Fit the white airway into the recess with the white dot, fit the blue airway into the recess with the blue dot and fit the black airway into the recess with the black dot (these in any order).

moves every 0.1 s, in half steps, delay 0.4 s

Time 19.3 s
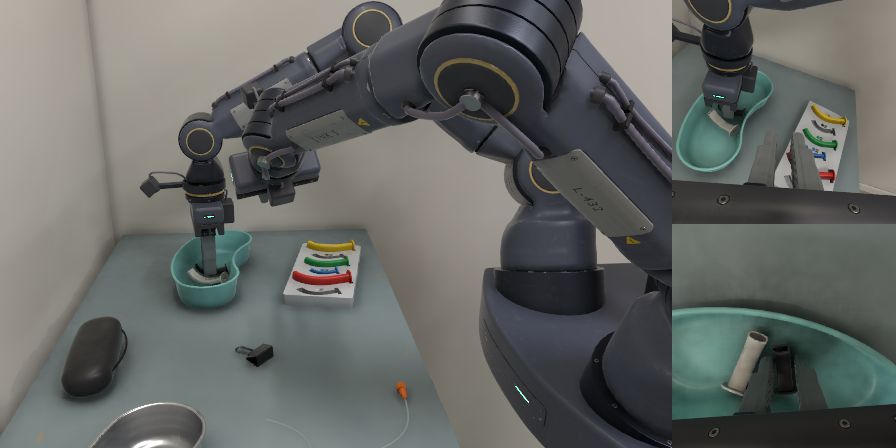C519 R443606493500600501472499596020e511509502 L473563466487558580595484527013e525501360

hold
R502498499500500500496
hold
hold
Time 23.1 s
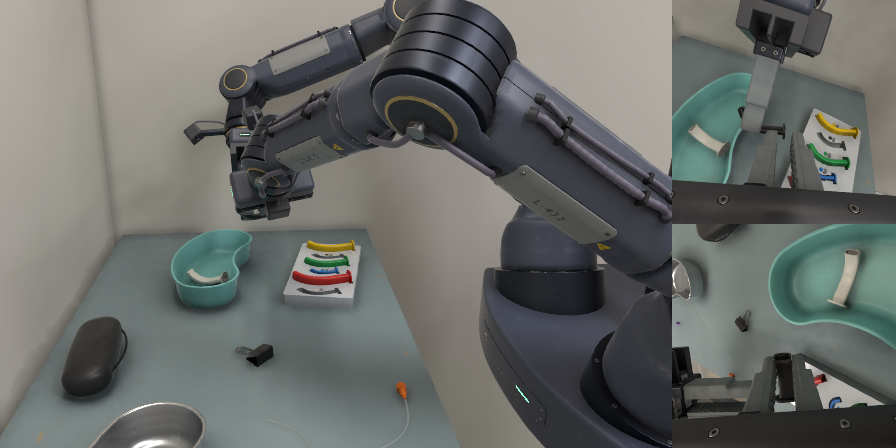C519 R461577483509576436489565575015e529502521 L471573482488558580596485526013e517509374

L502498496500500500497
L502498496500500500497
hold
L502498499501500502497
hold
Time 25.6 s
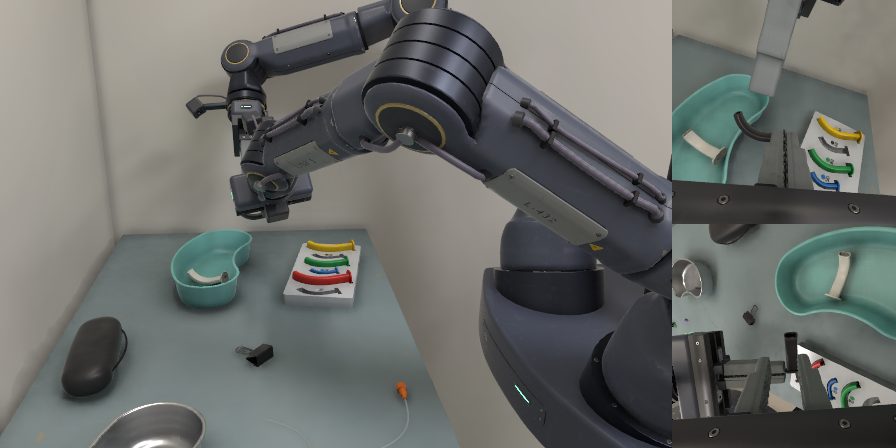C519 R463561490508576436489565575025e536496520 L470575484487558580595485526002e517509376

R528426491 L561520541442498493500
R519452492 L563520540438498493500
R509478496 L565522541438500493500
L564532542448500494500
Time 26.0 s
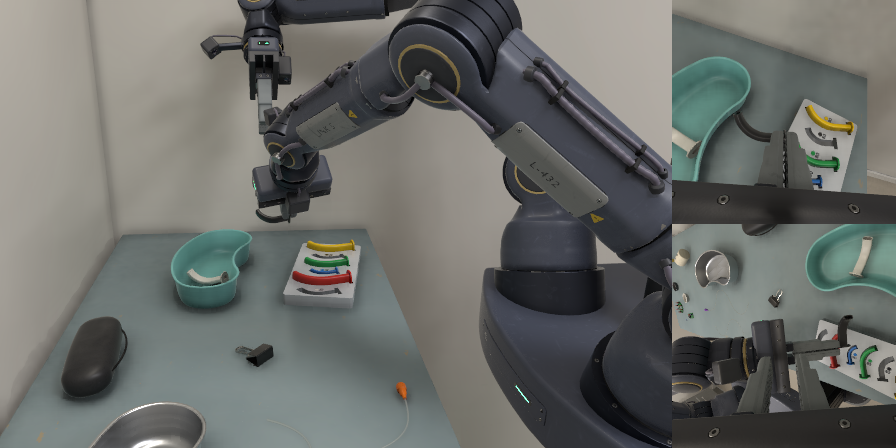C519 R471537490508576436489565576022e545488517 L481579492490577563595488528002e528500400

R502498496 L555544536461500495500
R502498496 L541554526473500496500
L520554508
L504540499
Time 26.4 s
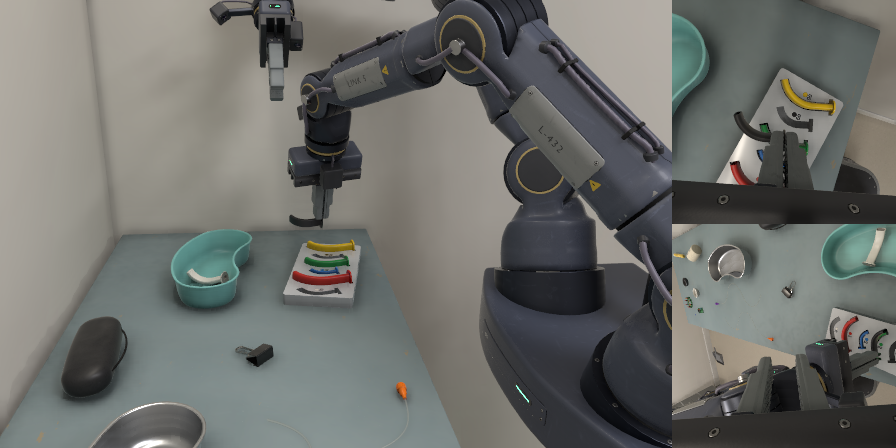C519 R474529489508576436489565575022e547487516 L494583502495597524595497532002e540507427

L501518497
hold
hold
L502500499
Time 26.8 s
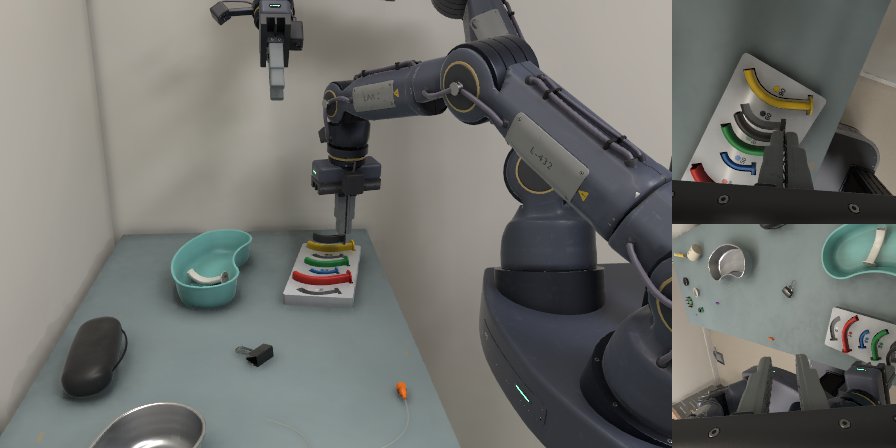C519 R474529489509576436489565575022e547487515 L501594506497600508594500533002e542517436

L503504501
L503510501
L502514499
L501518497
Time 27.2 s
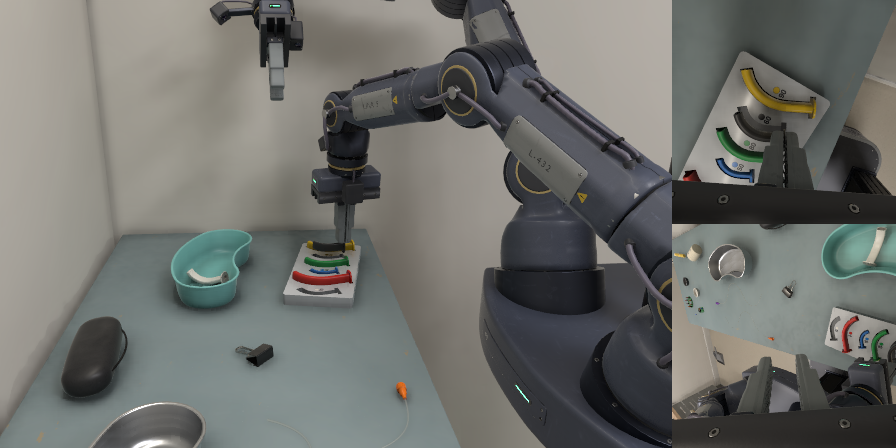C519 R474529489509576436489565575022e547487516 L501596506497600509594500533002e542517436

L502518499
L502514499
L503508498
hold
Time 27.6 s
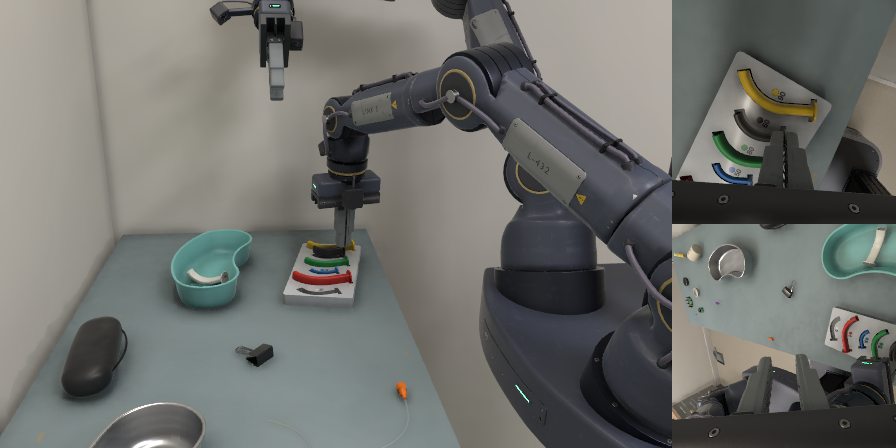C519 R474529489509576436489565575022e547487516 L500599507497600509594500533002e541519437

L502500499
hold
hold
L501500497500500500511
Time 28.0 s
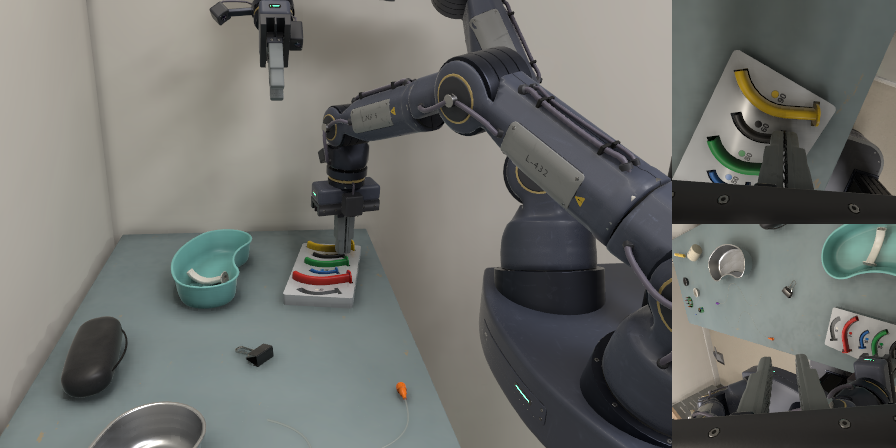C519 R474529489509576436489565575022e547487516 L501601507497600509594500533002e541520437

hold
hold
L503500498
R501502497502500499505 L503494498
R487524494506502498500 L502468499
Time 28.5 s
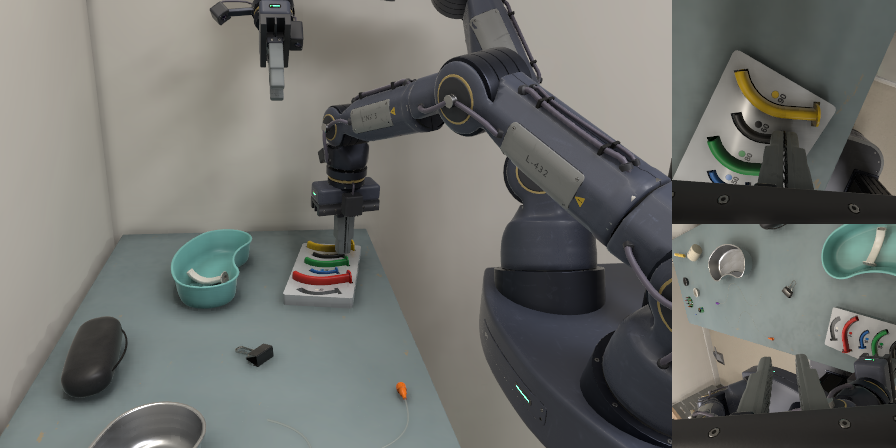C519 R474529489509576436489565575022e547487516 L500601507497600509594500533003e541520437

R471550493513506498500 L498442494
R458572492521510496500 L487428477508498502500
R450586490528512496500e455522497 L473424456518496502500
R445592489536514496500 L461432437531494503500
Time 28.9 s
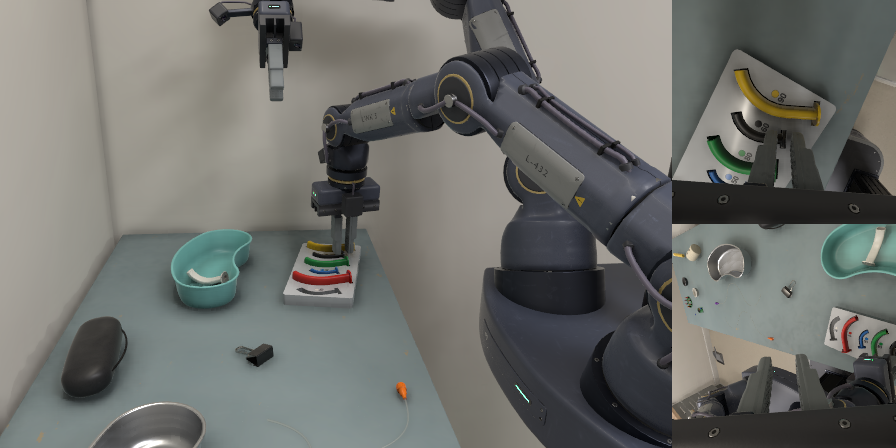C519 R473531489509577437490564577022e545488515 L500599506497600508594500533013e541519437

R444596491541518497500 L455440432541494504500
R442596493543520500500 L453446428547494505500
R442598495544522502500 L451446429553492504500
R442596495543522503500 L454446430554492502500
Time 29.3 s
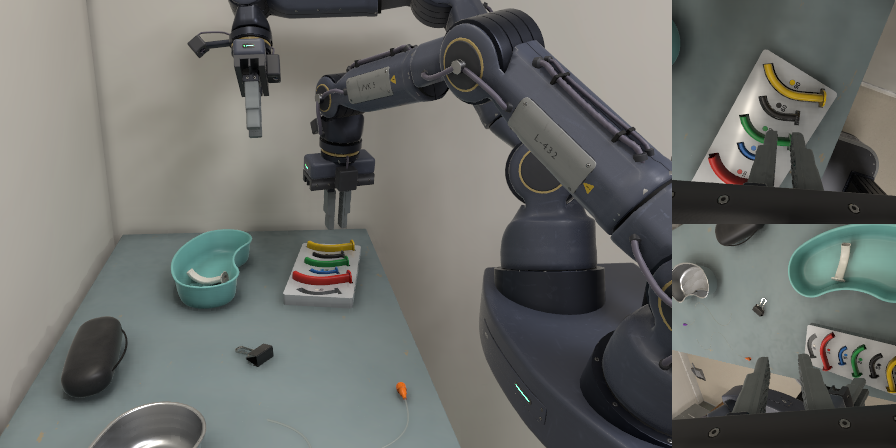C519 R462550487507588453499547588027e536492514 L495584498495597522594497535013e540504423

R443594494538520503500 L455448432550494503500
R451594494531516503500 L454448430545496504500
R463590495524514503500 L456452433537496502500
R480576499514508503500 L465460444526498500500
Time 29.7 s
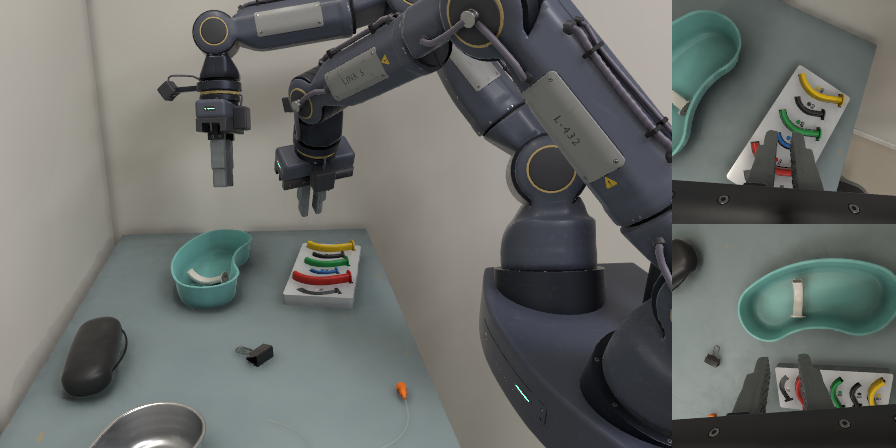C519 R449571486503598482514518597027e524497506 L484573484491583555592486537013e533493394

R496558501507504503500 L476468456517498501500
R501530502 L489482476509500499500
hold
hold
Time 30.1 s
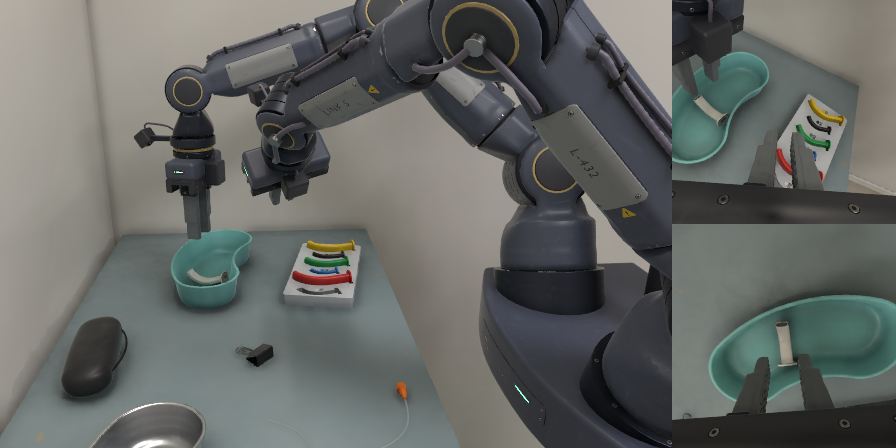C519 R441590485501600499523501597027e513504498 L474563470487564575591477535013e528496369

hold
hold
hold
L503500501
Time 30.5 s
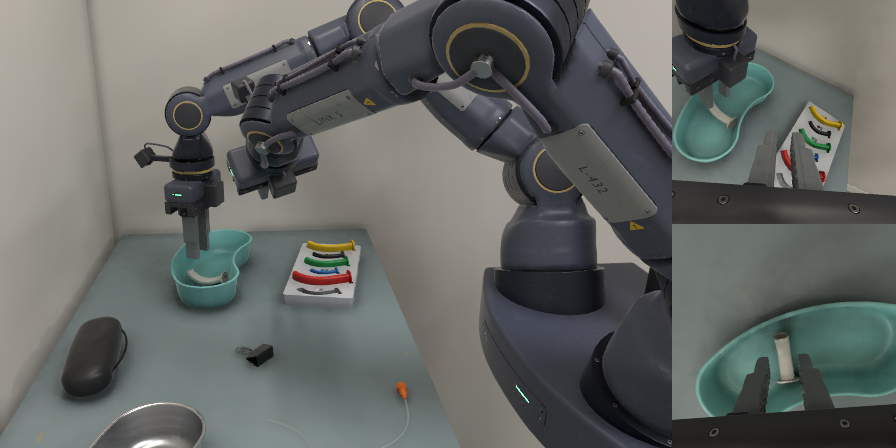C519 R440594485500600500524500597027e512506498 L473561467488561578591475534013e528497365

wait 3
R501518497500494500500
R498536497500488500500
R499540498 L502500499
R502534499
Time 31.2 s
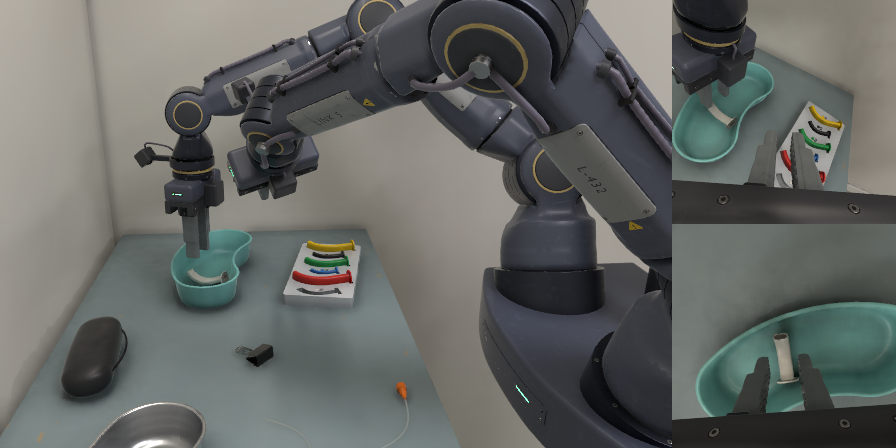C519 R440594485500600500524500597027e512505498 L473561467488562578591475534013e527497365

R503528501
R502522499
R502516499
R502510499
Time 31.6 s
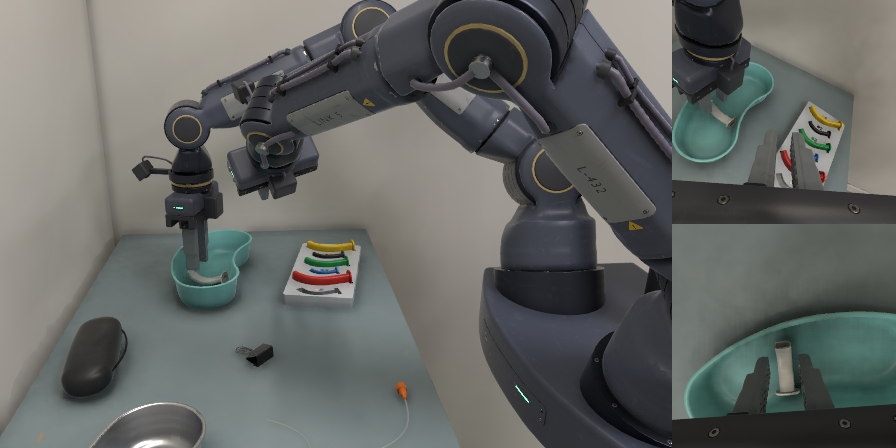C519 R440601485500600500518500598027e510509498 L473561467488562578591475534013e527497365

hold
hold
R502498499500500500496
hold
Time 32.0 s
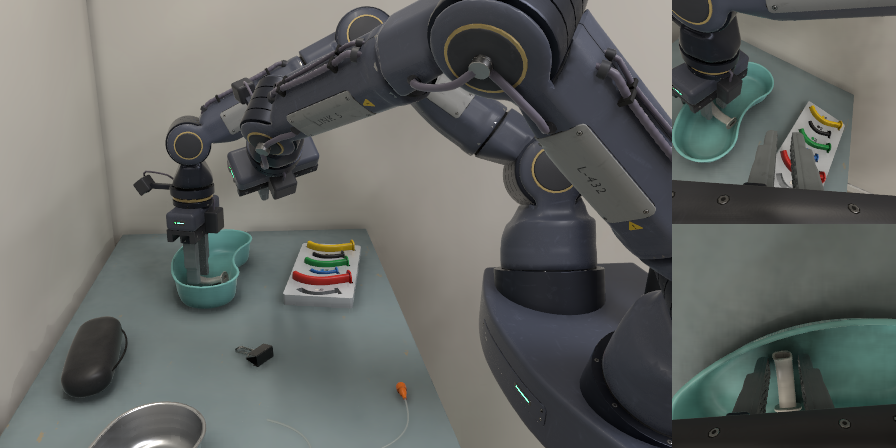C519 R440606485500600500518500598027e509511498 L473561467488562578591475534013e527497365

hold
R503498498500500500496
hold
R502498499500500500496
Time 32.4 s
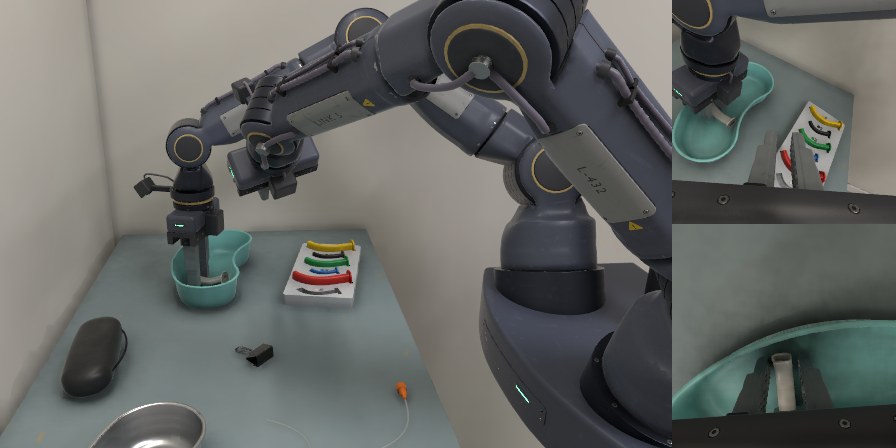C519 R440607485500600500518500598023e508511498 L473561467488562578591475534013e527497365

hold
R502498499500500500496
hold
hold
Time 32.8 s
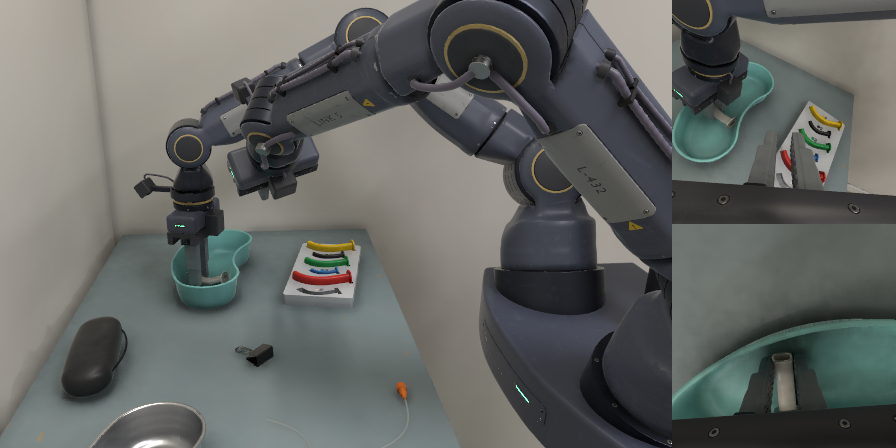C519 R440607485500600500518500598017e508511498 L473561467488562578591475534013e527497365

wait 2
R502470499 L500504507
R503442498498498501500 L500512514501500502500
R507420496487492499500 L499516520
R514416493473484496500 L498516523499500503500
R528426491457478497500e532494563 L497518524
R544436490444474499500 L498520526499502503500
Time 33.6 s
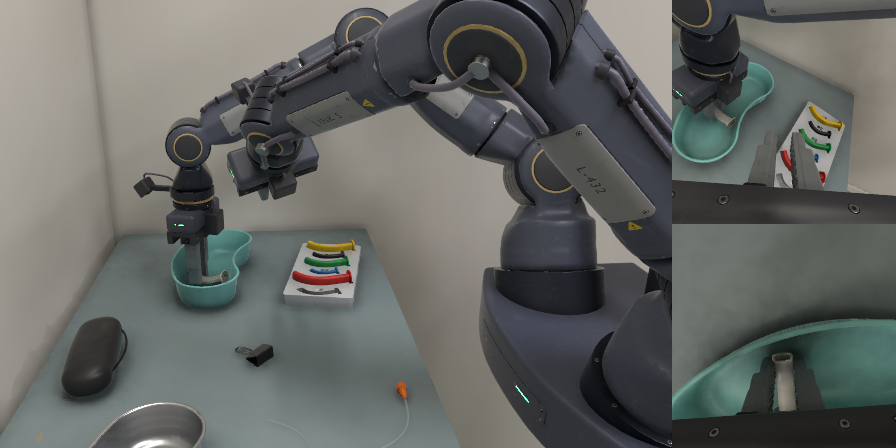C519 R440603485500600500518500598017e510508498 L472562468488562578591475534013e526498366

R557452491441474501500 L498518523
R563462490445474503500 L499516520
R561470491455480504500 L499514517
R553476494466486503500 L499510513
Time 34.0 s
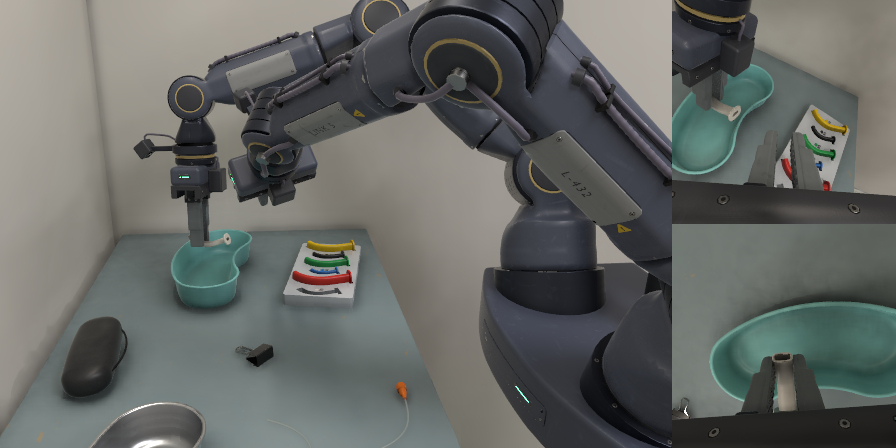C519 R444587484503597476506523597017e518506510 L472567473487561578591477534013e523501371

R534484497481492503500 L500504507
hold
hold
hold
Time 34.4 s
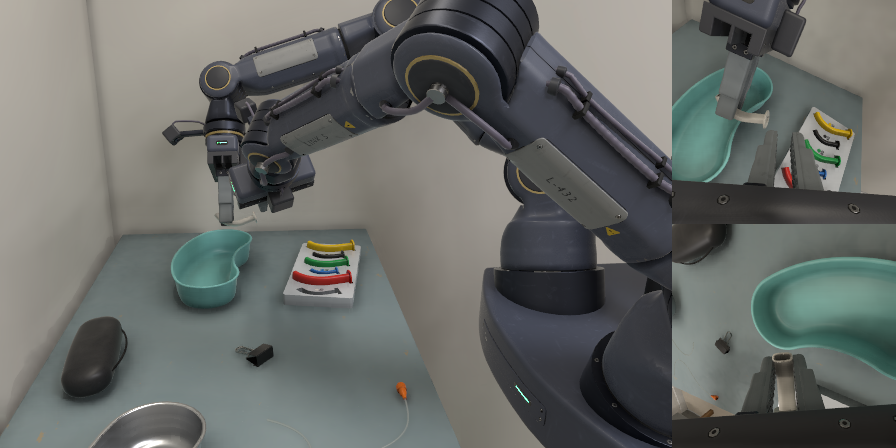C519 R456579482507582443490557581017e527505522 L471570478487561578592477533013e521503374

L503498498
hold
L502498496
L502496496
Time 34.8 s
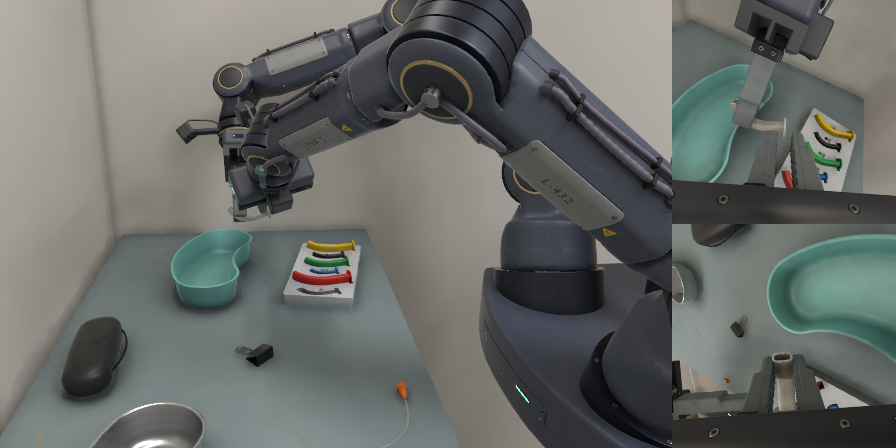C519 R459578482508579439487561578017e528505523 L471571479487561578592477533013e521504375

hold
hold
hold
L499508510501500497500
L497516521502498496500
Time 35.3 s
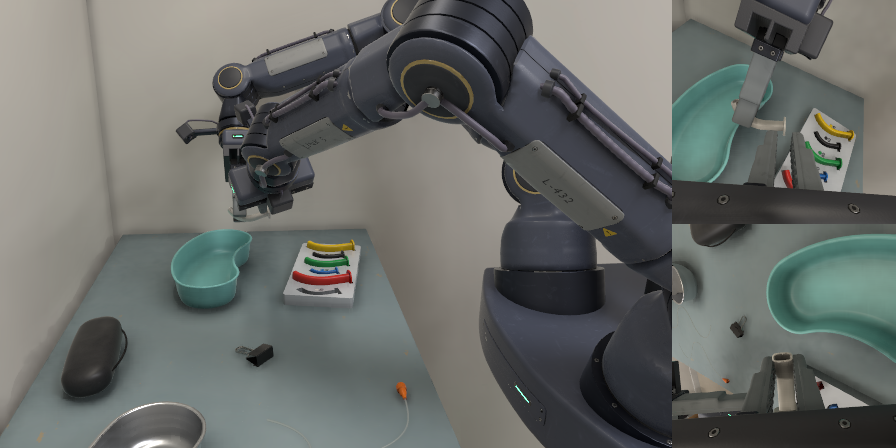C519 R459578482508579439487561578017e528505523 L471570478487561578592477533013e521503374

L500516522
L501510516
L501506509
hold
hold
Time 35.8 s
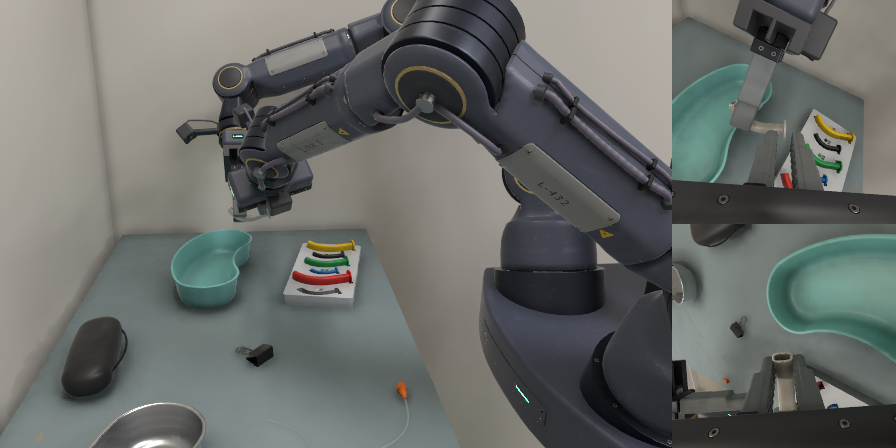C519 R459578482508579439487561578017e528505523 L470573481488561578591475533013e519506377

L502498496500500500497
L503498498500500500497
L502498499
L502498499500500500497
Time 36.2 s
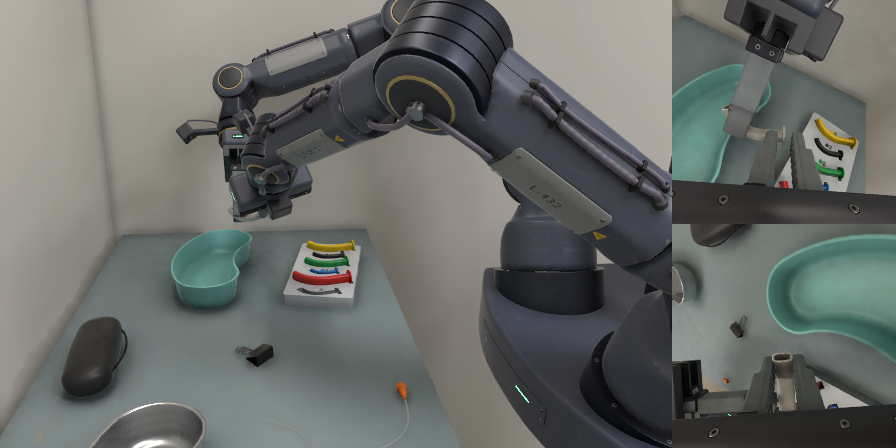C519 R459578482508579439487561578017e528505523 L470574483488561578591475534013e519507378

L502498499500500500497
hold
L503498498500500500497
hold
hold
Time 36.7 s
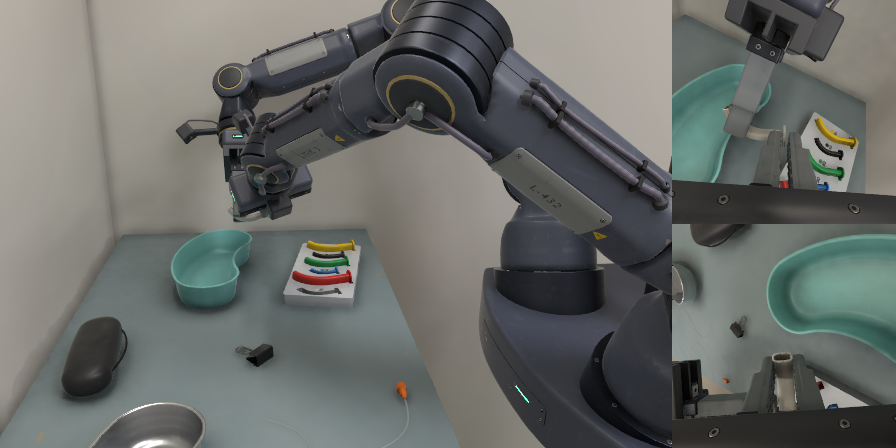C519 R459578482508579439487561578017e528505523 L470574483488561578591475534003e519507378

R502498499500500500510 L502498499501500502505
hold
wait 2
R503496501
R500478514
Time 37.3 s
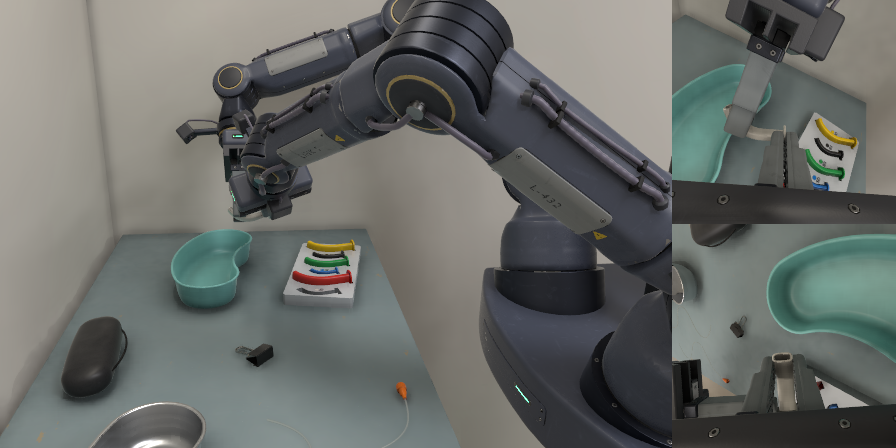C519 R459578482508579439487561578017e528505523 L470574483487561578591475534001e519507378

R498456530
R498438540
R498430540 L508498497497502499500
R497436528 L531508489482502498500
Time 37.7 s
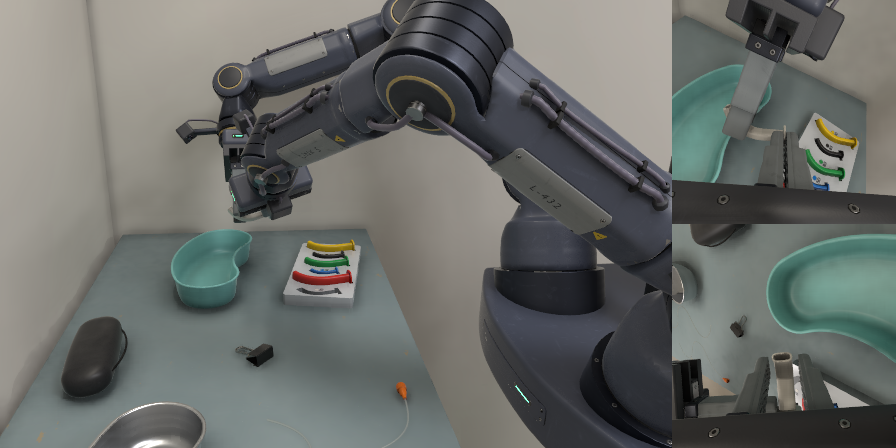C519 R459576483508579439487561578027e528505523 L470574483487561578591476534002e519507378

R499444517 L553518479463504498500
R503468508 L569524474446506498500e572434587
L568528469435508495500e577448605
L566526466427508495500e568472606
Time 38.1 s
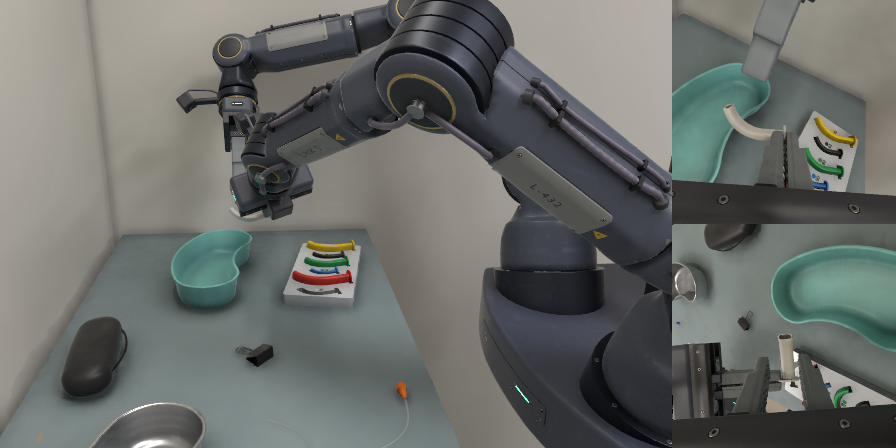C519 R457563491508579439487561578027e530503523 L472575482489565575591477534002e521504380

L565526464426508494500e554494603
L565538464432508492500
L561550469442508493500
L539558479466506496500
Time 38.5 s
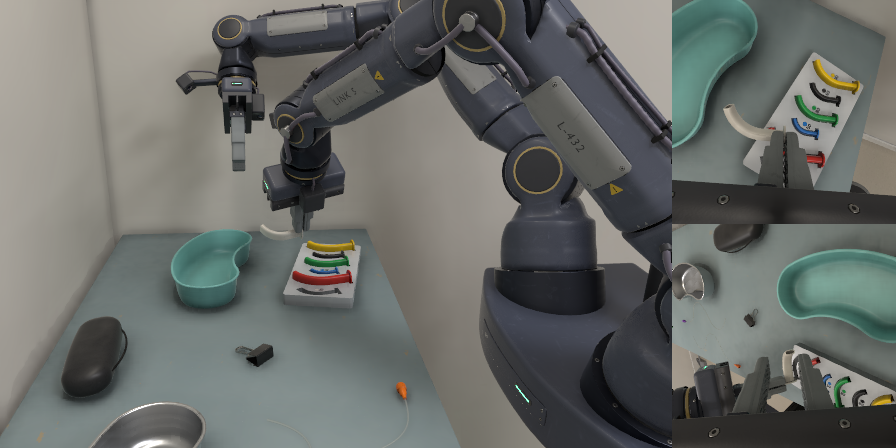C519 R457559493508579439487561578027e531502523 L487581477494592539593490536002e536493399

L516554492487502499500
L504536495
hold
hold
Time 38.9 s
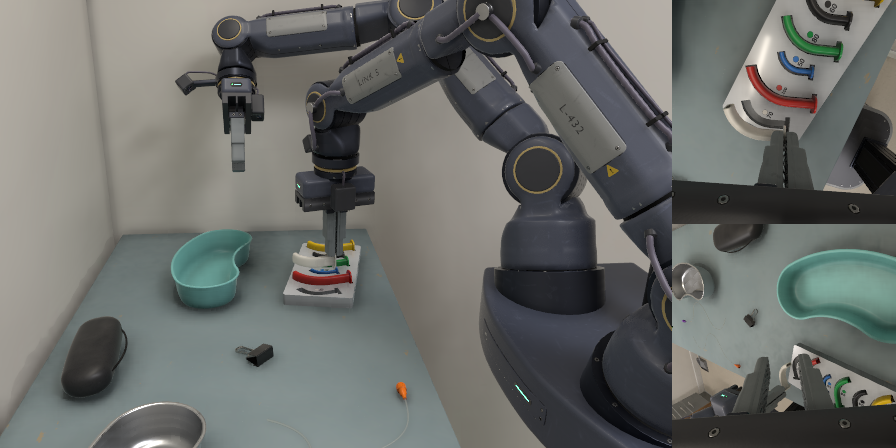C519 R457559493508579439487561578027e530502522 L498591471500600501594500533002e542496415

hold
hold
hold
hold
hold
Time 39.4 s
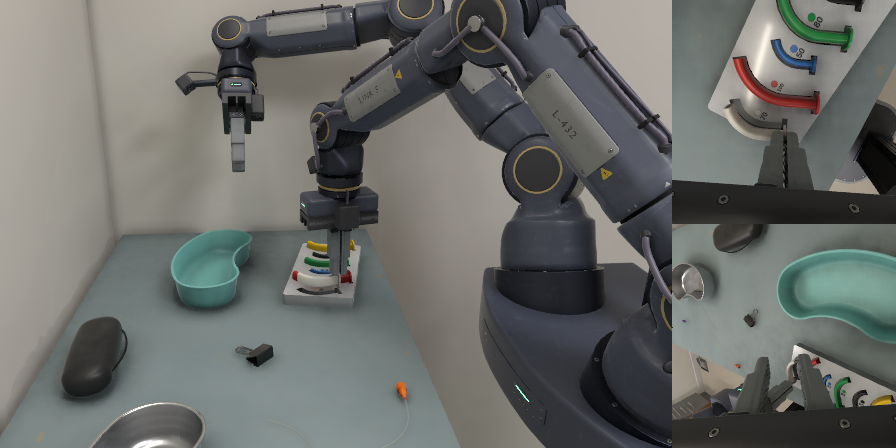C519 R457559493508579439487561578027e530502523 L498596470500600500594500533002e541498417

hold
L502510499
L502520499
L502522499
L502518499
L503514498
L502508499
L502502499
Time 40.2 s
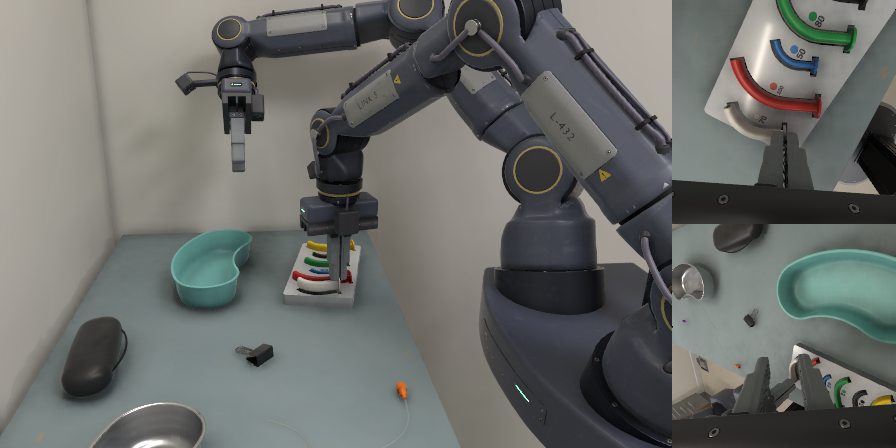C519 R457559493508579439487561578027e530502523 L498599471500600500594500533002e540499418

hold
hold
L503500498500500500511
hold
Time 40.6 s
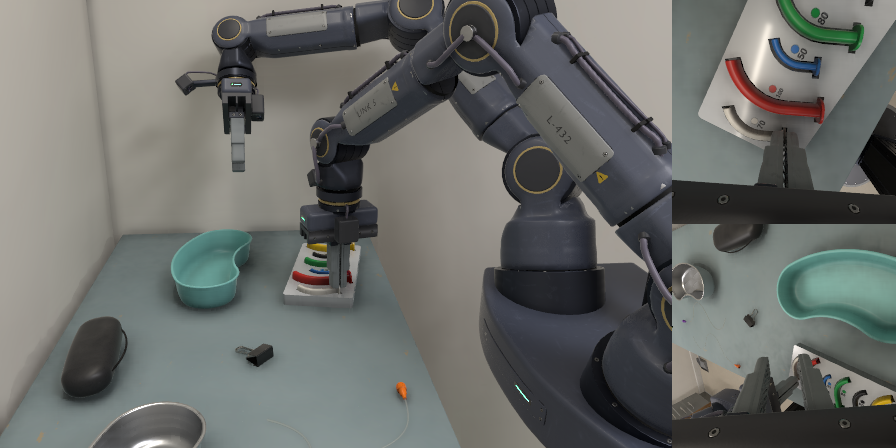C519 R457559493508579439487561578027e530502523 L498601471500600500594500533002e539500419

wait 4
R503496498500500500540 L501482497
R503498498500500500540 L501454497
R503498498500500500540 L507426493500500500540
R502498499500500500540 L521410481500500500540
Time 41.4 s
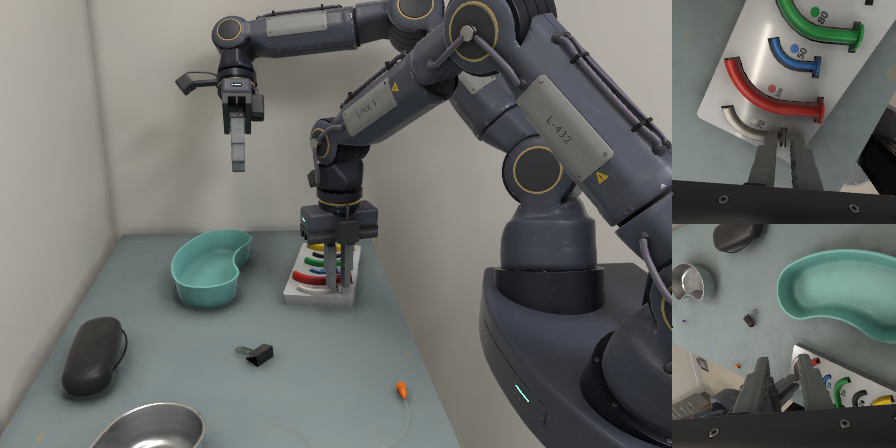C519 R457559493508579439487561578027e530502523 L498601471500600500594500533013e539500419

R502498499500500500540 L535408465500500500540
R503498498500500500540 L545420451500500500540
R503498498500500500540 L546434450500500500540
R502498499500500500540 L542450458499500498540
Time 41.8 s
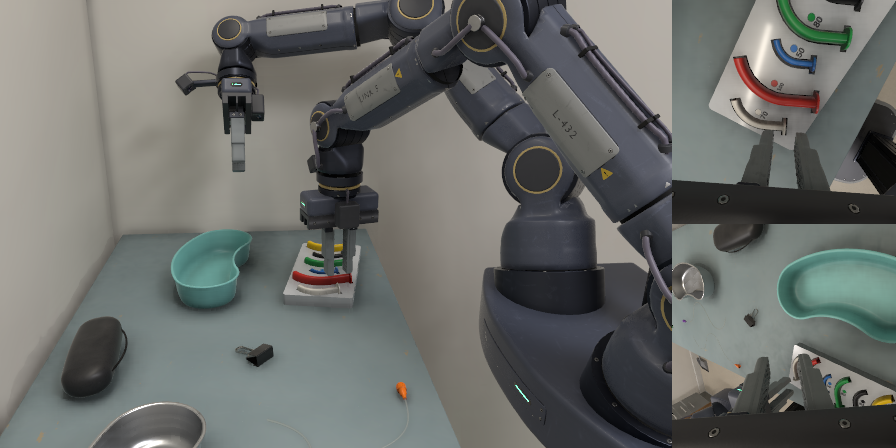C519 R457559493508579439487561578032e530502523 L499590470500600500594500533034e544494413

R502498499500500500540 L529468471
R502498499503500501529 L513486487
hold
R502498496500500500500
